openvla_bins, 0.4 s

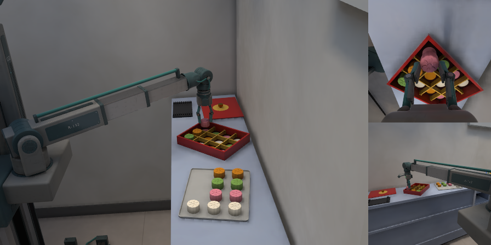R 104 -16 1987, 6 90 44, 99 -10 6, 42. Base. Camera 938, -6 -90 -44

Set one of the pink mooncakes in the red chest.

129 144 136 128 128 128 107 128 128 128
